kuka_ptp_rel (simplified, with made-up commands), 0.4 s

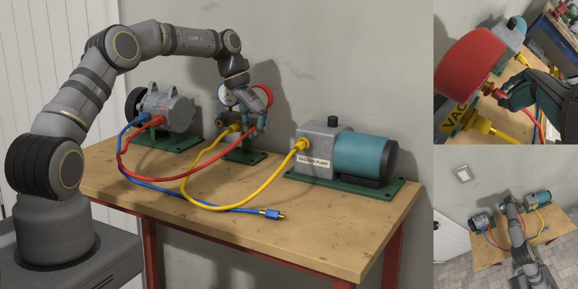R joints -13 47 -29 59 -2 74 93, 595 -85 106, 11 23 -97, -13 -96 -25, 10, tips 8 29 104, 18 51 106, 0 51 106. Torso joints 486. Base. Camera -439 -690 513, 77 53 -35, 56 -83 -2

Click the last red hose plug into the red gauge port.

PTP_REL {A1 1.02, A2 3.21, A3 0.53, A4 -6.18, A5 0.66, A6 3.04, A7 0.30}
GRIP(0.0)
SET_thumb({thumb_x 0.2, thumb_y 0.7, thumb_z -1.3})
SET_index({index_x 0.5, index_y -0.8, index_z -1.0})
SET_middle({middle_x -0.4, middle_y 1.4, middle_z 1.5})
